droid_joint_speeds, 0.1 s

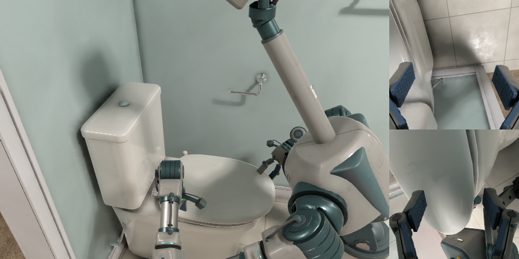R joints -3 14 41 129 80 -87 -156, 346 -328 456, 45 61 -66, -43 -50 -75, 73. L joints 85 26 -54 110 62 -115 67, 539 103 549, 0 0 -100, 0 100 0, 96. Torso joints 10. Base. Camera 161 718 1411, 36 -74 -57, -91 -42 -3

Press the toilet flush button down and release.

[-0.04, 0.07, 0.15, 0.04, 0.15, -0.07, 0.05, 0.24, 0.00, 0.00, 0.00, 0.01, 0.00, 0.00, 0.00, 0.00, 0.000, 0.000, 0.000, 0.00]
